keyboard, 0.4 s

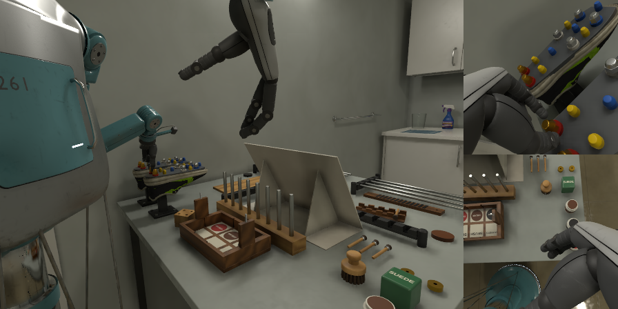R -19 -8 394, -68 66 32, 71 69 10, 96, tips 15 -12 123, 21 106 124, 4 106 125. L -327 224 1008, 1 100 1, 55 0 -84, 12, tips 15 -28 125, 16 -66 126, 6 -44 74. Base. Camera 416, -1 18 98, 100 4 0

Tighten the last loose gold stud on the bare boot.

L> d1 f3 s1 q28
